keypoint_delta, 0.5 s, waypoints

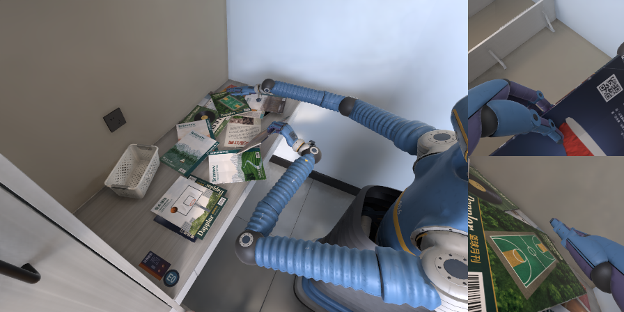R 45 865 1279, -34 93 16, -84 -37 40, 31, tips 62 120 84, 27 161 111, 4 172 118, -18 159 117. L 189 739 839, -62 47 63, 33 88 -34, 2, tips 14 -34 144, 26 -51 142, 6 -51 141, -10 -52 136. Camera 1643, -1 74 67, 100 1 0

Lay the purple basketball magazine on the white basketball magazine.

R500500500t500500500i500500500r500505494 L408433450506515490507525489t506468494i492523487m499509494r500504498
